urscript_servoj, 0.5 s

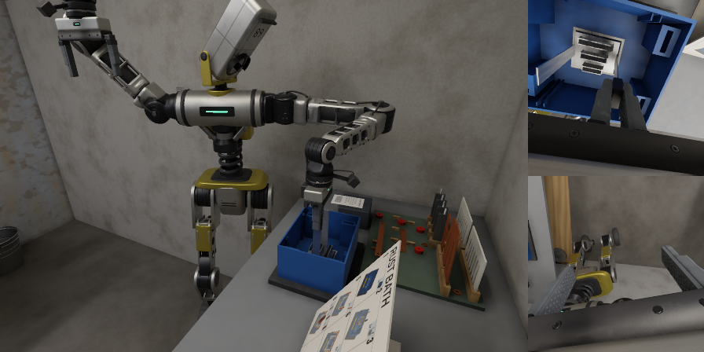R joints -9 138 49 92 -37 111 -141, 313 -255 564, 0 0 -100, 0 -100 0, 110. L joints 81 78 -90 121 -98 83 -65, 358 329 168, 2 2 -100, 95 -32 2, 12. Torso joints 472. Base. Camera 1039 272 601, -91 -12 -39, -12 99 -2
servoj([-0.1625, 2.4110, 0.8524, 1.6014, -0.6400, 1.9454, -2.4657]) # right
rq_move(0) # right
servoj([1.4178, 1.3548, -1.5786, 2.1138, -1.7128, 1.4495, -1.1304]) # left
rq_move(228) # left
set_torso([0.472])
set_base([0.000, 0.000, 0.0000])

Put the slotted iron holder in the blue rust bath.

servoj([-0.1616, 2.4094, 0.8520, 1.6026, -0.6404, 1.9456, -2.4657]) # right
servoj([1.4115, 1.3312, -1.5771, 2.0614, -1.6758, 1.4540, -1.1631]) # left
rq_move(255) # left
set_base([0.000, 0.000, -0.0005])
